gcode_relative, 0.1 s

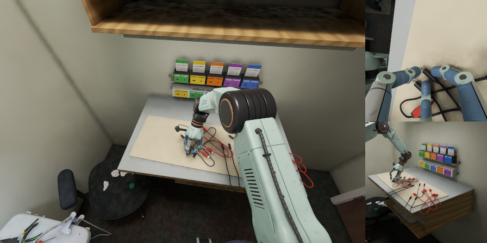R 438 242 849, -49 17 -85, 81 -28 -52, 22, tips 0 -19 146, 16 9 146, -16 9 146. Base. Head 8 50. Camera 46 221 1555, 64 9 -77, 14 -99 0

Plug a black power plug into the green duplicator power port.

G91 G1 X0.8 Y1.8 Z-0.4 A0.2 B0.0 C-1.5 S22.0
